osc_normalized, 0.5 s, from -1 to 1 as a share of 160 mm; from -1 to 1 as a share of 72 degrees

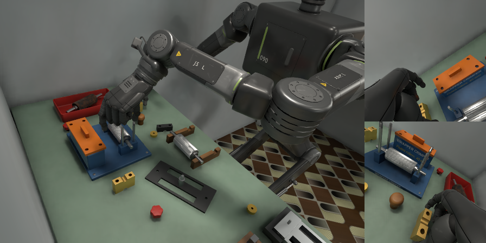R 469 -251 34, -2 16 -99, 99 16 0, 48, tips 15 4 124, 15 90 126, 6 43 74, -10 40 66, -21 39 60. L 596 -5 163, 1 -7 -100, -98 -18 0, 47, tips 15 -4 124, 16 -90 126, 6 -43 74, -10 -41 65, -22 -40 58. Base. Camera 725 467 544, -45 -66 -60, -87 47 14

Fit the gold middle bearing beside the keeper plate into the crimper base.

[0.000, 0.002, 0.001, 0.000, 0.000, 0.000, 0.01, 0.000, 0.000, 0.000, 0.000, 0.000, 0.000, 0.000, 0.000, 0.000, 0.000, 0.000, 0.000, 0.000, 0.000, 0.000, 0.093, 0.458, -0.442, -0.062, -0.013, -0.005, 0.00, 0.000, 0.000, 0.000, 0.000, 0.000, 0.000, 0.000, 0.000, 0.000, 0.001, -0.001, 0.006, -0.002, 0.007, 0.005, 0.000, 0.000, 0.000]
